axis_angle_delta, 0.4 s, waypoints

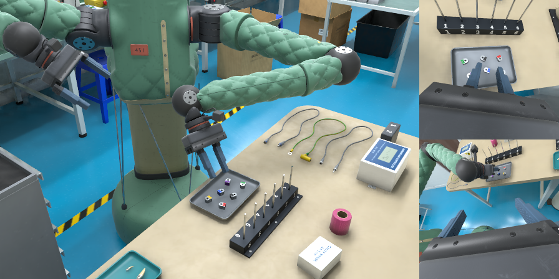R 621 -149 276, 16 77 -61, 86 -41 -29, 110. L 752 159 74, 59 32 -74, 48 -88 0, 33. Camera 1621 18 751, -83 11 -55, 13 99 0

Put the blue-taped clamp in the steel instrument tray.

right rotation: -0.99 -0.16 -0.02 0.1
left position: -3.1 -1.8 4.4; rotation: -0.13 0.28 0.95 0.5; gripper: 7.0
